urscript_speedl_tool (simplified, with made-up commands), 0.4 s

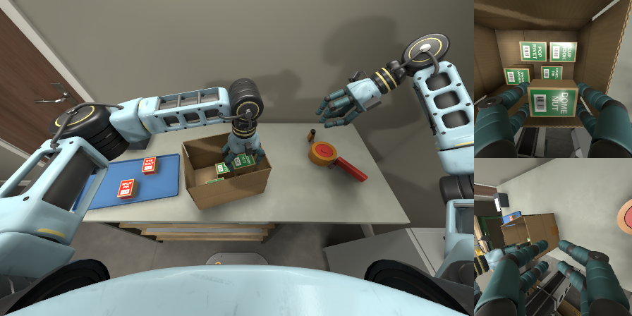R 272 334 383, -62 79 1, 79 62 -1, 14, tips 19 -15 131, 19 15 131, -19 15 131, -19 -15 131. L 18 423 285, 1 100 0, 96 -1 27, 65, tips 19 40 131, 19 -41 131, -19 -41 131, -19 40 131. Base. Head 0 55. Camera 617, 0 82 57, 100 0 0

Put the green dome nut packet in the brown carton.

right: speedl(in_tool([0.000, -0.001, 0.000, 0.00, 0.00, 0.00]), a=5)
right: rq_move(223)
right: set_thumb([0.000, 0.000, 0.000])
right: set_index([0.000, 0.000, 0.000])
right: set_middle([0.000, 0.000, 0.000])
right: set_ring([0.000, 0.000, 0.000])
left: speedl(in_tool([0.001, -0.002, 0.217, 0.00, 0.00, 0.00]), a=5)
left: rq_move(140)
left: set_thumb([0.000, 0.000, 0.000])
left: set_index([0.000, 0.000, 0.000])
left: set_middle([0.000, 0.000, 0.000])
left: set_ring([0.000, 0.000, 0.000])
set_base([0.000, 0.000, 0.000])
set_head([0.00, 0.00])
